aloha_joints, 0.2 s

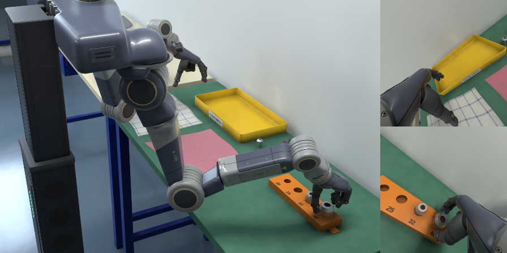R joints 28 23 1 86 19 -75 -29, 530 -376 51, 3 1 -100, 100 0 3, 52, tips 15 13 124, 23 80 125, 7 80 125, -10 41 65, -22 39 59. L joints 27 23 0 109 16 -98 -20, 470 332 146, 0 0 -100, -100 0 0, 96, tips 15 12 123, 23 -106 124, 6 -106 125, -10 -40 67, -21 -39 60. Torso joints 653. Base. Camera -283 -1157 858, 40 78 -48, 90 -44 2
[0.469, 0.394, -0.003, 1.907, 0.280, -1.702, -0.342, 1.00, 0.015, 0.012, 0.123, 0.023, -0.106, 0.124, 0.006, -0.106, 0.125, -0.010, -0.040, 0.067, -0.021, -0.039, 0.060, 0.496, 0.396, 0.016, 1.506, 0.325, -1.305, -0.500, 0.54, 0.015, 0.013, 0.124, 0.023, 0.080, 0.125, 0.007, 0.080, 0.125, -0.010, 0.041, 0.065, -0.022, 0.039, 0.059, 0.653, 0.000, 0.000, 0.000]

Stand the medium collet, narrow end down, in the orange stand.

[0.469, 0.394, -0.003, 1.906, 0.280, -1.702, -0.342, 1.00, 0.015, 0.012, 0.123, 0.023, -0.106, 0.124, 0.006, -0.106, 0.125, -0.010, -0.040, 0.066, -0.022, -0.039, 0.060, 0.475, 0.424, 0.007, 1.556, 0.305, -1.371, -0.449, 0.54, 0.015, 0.013, 0.124, 0.023, 0.081, 0.125, 0.007, 0.080, 0.125, -0.010, 0.040, 0.066, -0.021, 0.039, 0.060, 0.653, 0.000, 0.000, 0.000]
